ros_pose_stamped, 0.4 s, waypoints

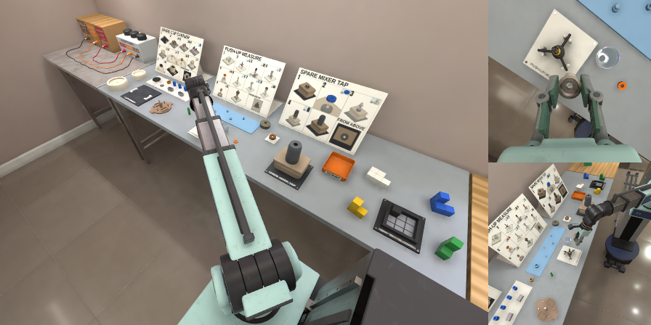R 642 -440 124, 22 -29 -93, -79 -61 0, 32. Camera 2 108 742, 39 -53 -75, -80 -60 0
pose: {position: {x: 0.6417, y: -0.4401, z: 0.1241}, orientation: {x: 0.883, y: -0.433, z: 0.164, w: 0.082}}
gripper: {position: 0.0321}

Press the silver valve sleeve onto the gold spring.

pose: {position: {x: 0.6961, y: -0.4694, z: 0.1441}, orientation: {x: 0.880, y: -0.435, z: 0.170, w: 0.086}}
gripper: {position: 0.0166}
